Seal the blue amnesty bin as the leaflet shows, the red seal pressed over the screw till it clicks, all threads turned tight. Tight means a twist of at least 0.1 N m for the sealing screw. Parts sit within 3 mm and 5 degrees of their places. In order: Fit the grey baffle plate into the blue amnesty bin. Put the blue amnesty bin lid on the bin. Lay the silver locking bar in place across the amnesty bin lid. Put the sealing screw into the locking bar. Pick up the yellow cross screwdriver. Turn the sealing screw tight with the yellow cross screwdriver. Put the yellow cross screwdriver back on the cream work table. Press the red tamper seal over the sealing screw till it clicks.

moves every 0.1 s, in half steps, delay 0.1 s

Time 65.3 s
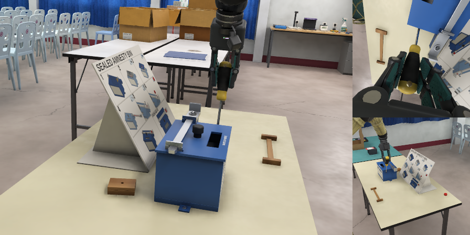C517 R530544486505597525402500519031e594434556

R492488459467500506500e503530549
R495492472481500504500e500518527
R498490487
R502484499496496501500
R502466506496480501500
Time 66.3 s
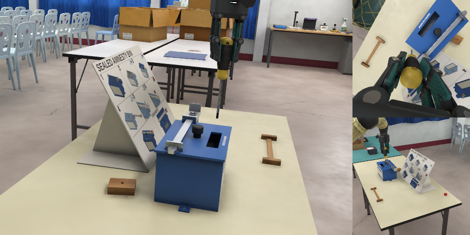C517 R528527478500600500403500474031e598442573

R472480523500404500500e482544523
R468488523500406500500e481546521
R464496526501406502500e480546520
R465498527501406502500e480544517
R467500526501410502500e484542516
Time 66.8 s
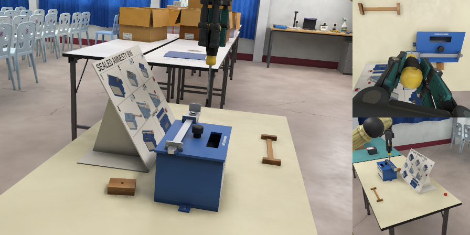C517 R520522484500600499462500408031e593453580

R469502525501418502500e487538512
R475502520501438502500e489528508
R484502512501460502500e492518506
R494500505500478500500
R498500501500492500500
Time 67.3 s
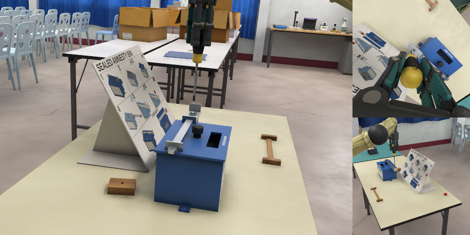C517 R512522491500600500527500404031e590462583

hold
hold
hold
R501502494
R501504492
R501506492
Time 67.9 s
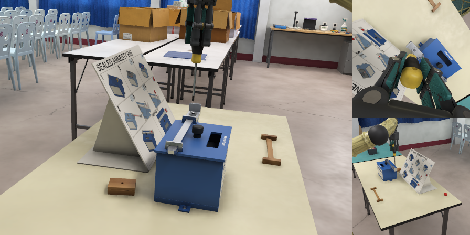C517 R512522491500600500530500405031e590463583

R500508493
R500508493
R501506492501500502500
R501506492
R501506492
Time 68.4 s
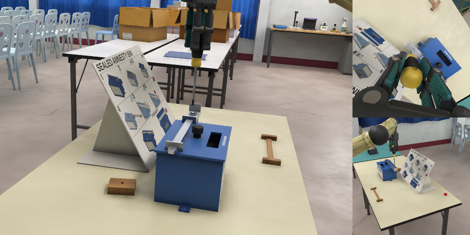C517 R512525489499600500530500405031e589463582

R501506492
R500506493
R501506494
R500506497
R499506498
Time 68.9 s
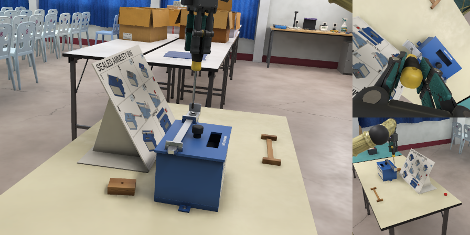C517 R512527487499600500530501405031e588463581

R500504500
R500504500
R502504499
R502504499
R499504498
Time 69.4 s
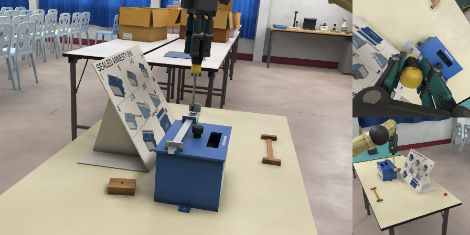C517 R512528487499600500530501405031e588464581

R499506498
R500506500
R500500500
hold
hold
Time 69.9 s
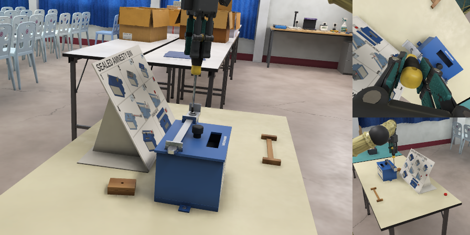C517 R512529487499600500530501405031e587464581

hold
hold
hold
R502500499500524500500
R502502499500550500500
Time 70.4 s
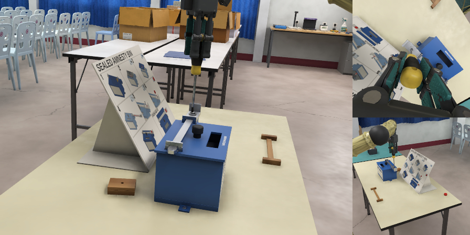C517 R512529487499600500528500404031e587464581

R502502499500574500500e505478489
R500504500500594500500
R500504500499604498500e509466481
R502502499499604498500
R502502499502604499500e510466480
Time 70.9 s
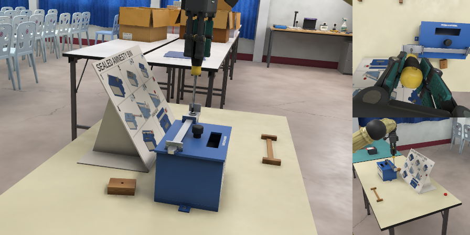C517 R512529487500600501448500414031e590456578

R500502500500604497500
R500502500499606498500e511462477
R502502499500608500500
R502502499502610499500e514456468
R502502499500610497500
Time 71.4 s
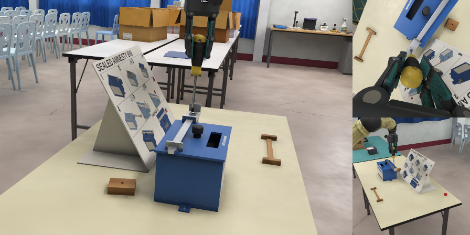C517 R512529487500600500400500499031e594445572

R502502499500610497500e513458463
R502502499500610497500
R500502497500608497500e516454457
R500502497500608497500
R500502497499606498500e520454449
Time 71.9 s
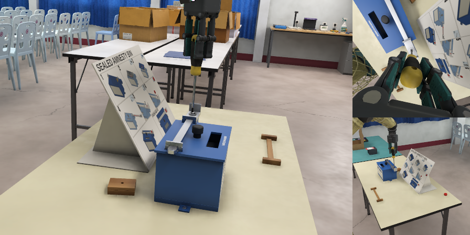C517 R512529487501600499450501586031e598433562

R502502499499604498500
R500502497500600497500e516460444
R500502497500596497500
R500502497502592499500e517462438
R500502497502590499500
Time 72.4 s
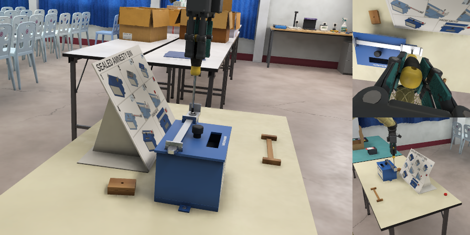C517 R512529487500600498543502590031e604421547

R500504497499588498500
R499504498499586498500e515472435
R499504498502584499500
R499504498502582499500e512480432
R502504499502570499500
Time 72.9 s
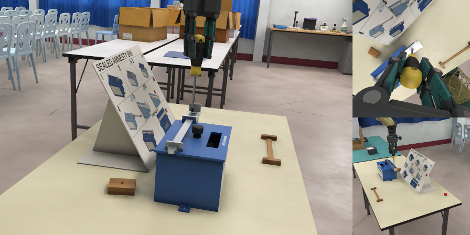C517 R512529486499600498596501529031e609412529

R500504500502552499500
R500504500502530499500
R500504500502512499500
hold
hold
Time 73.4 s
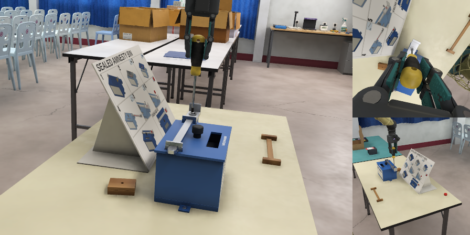C517 R512529486499600499600501494031e611409519

R499498498
R498494497502496499500
R498492497500482500500
R500492497500460500500
R503494500500432500500e490514564
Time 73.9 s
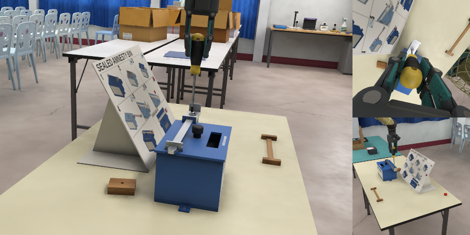C517 R512528486499600499600501504031e611410520

R504498499500408500500
R504500499500396500500e482532587
R504500499500394500500
R503498500500394500500e478540582
R503498500500392500500
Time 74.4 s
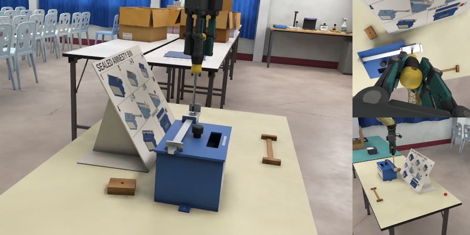C517 R513528486500600499558501582031e607416539

R501500502500392500500e477546571
R501500502500392500500
R501500502500392500500e479550560
R502500503500392500500
R501500504500392500500e479550550
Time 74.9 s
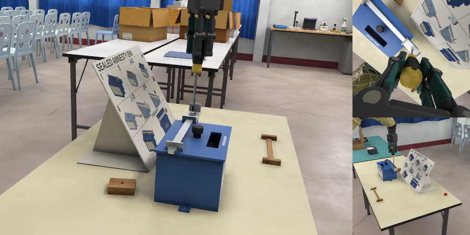C517 R513528487501600499459501591031e601429558

R500500503500392500500
R498500501500392500500e481548538
R498500501501392502500
R498500501501392502500e482546533
R498500501500392500500
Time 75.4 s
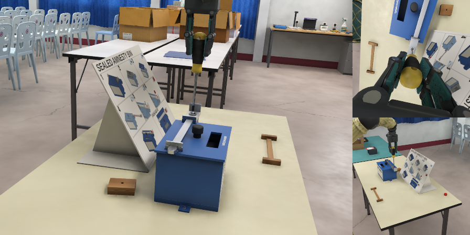C517 R513528487501600501401501510031e596442570

R497502500500392500500e482546526
R497500500500392500500
R497500500500394500500e485542521
R497498500501396502500
R497500500501396502500e486538515
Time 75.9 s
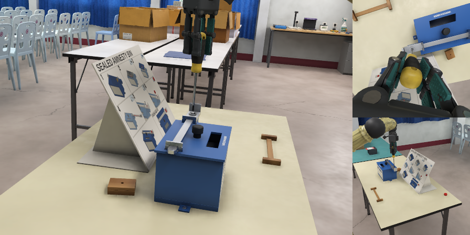C517 R512528488500600501440501420031e591454577

R498500497500398500500
R498502497500418500500
R499500496500442500500e492520506
R500498497500468500500
hold
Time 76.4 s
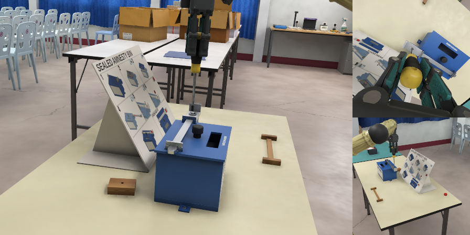C517 R512528487499600501511501401031e588462580

hold
R502500499
hold
R502502499
R502504499
R500506500
R500508500500504500500
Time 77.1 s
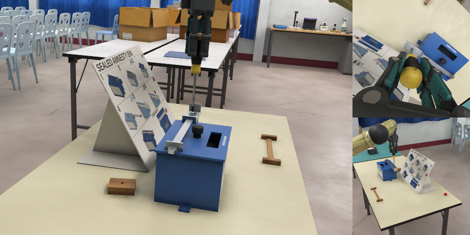C517 R512529487499600501513501401031e588463580

R500506500500520500500
R503504500500540500500e502492496
R503504500500566500500
R503504500500590500500e508472487
R503504500500604497500
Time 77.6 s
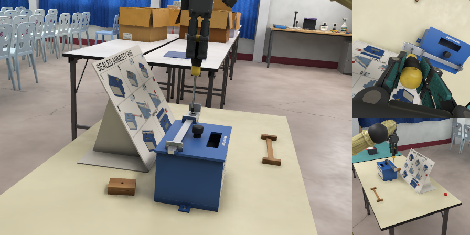C517 R512529487499600500482500402031e589460580

R502504499500606497500e510464480
R502504499500606497500
R503504498502606499500e512462479
R503504498502606499500
R502504499502606499500e513460473
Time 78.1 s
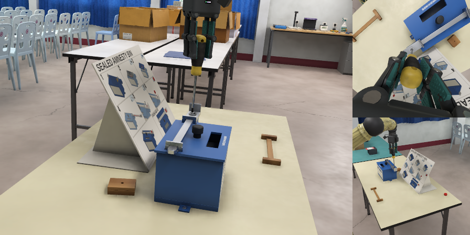C517 R513530487500600500408500462031e592450575

R502504499500608497500
R500504497500608497500e513456466
R500504497500606497500
R500504497500604497500e515456459
R500504497500606497500
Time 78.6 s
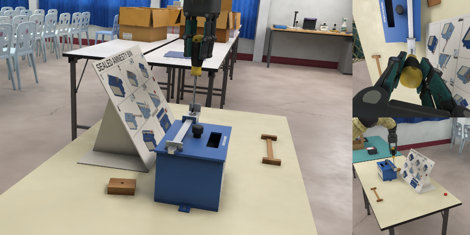C517 R513530487501600499419501559031e596438567

R500504497500606497500e516456454
R500504497502604499500
R502504499502600499500e517458448
R500504500500596497500
R500504500500594497500
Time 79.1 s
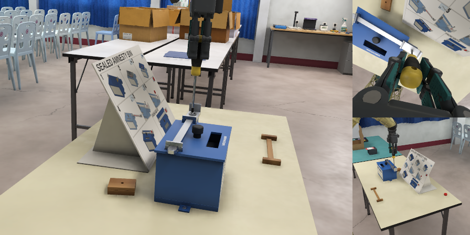C517 R513530487500600499506501600031e602426555

R499504498502590499500e516462437
R500506497502586499500
R499506498502584499500
R500506500502582499500e512470432
R500506500502582499500
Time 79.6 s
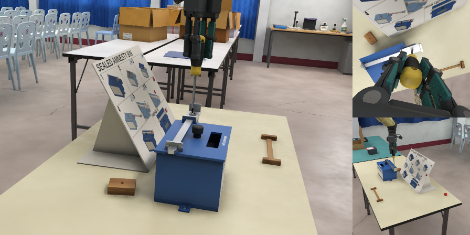C517 R512530487499600498579502561031e607416539

R500506500502580499500
R502506499502566499500e508486440
R500506497502548499500
R500506500500526497500
R500506500500510497500
